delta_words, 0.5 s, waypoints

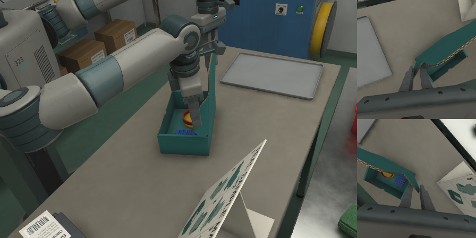R -9 546 660, 7 99 12, 15 11 -98, 23. L 56 543 941, 1 99 -14, -62 -10 -78, 19. Base. Camera 1580, -6 64 77, 99 10 0

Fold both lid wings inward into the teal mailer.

R left 19 up 1 away 29 tipnear 5 cw 17 tipleft 1 close 14 L left 30 near 18 tipaway 5 ccw 19 tipright 1 close 11 B500500500
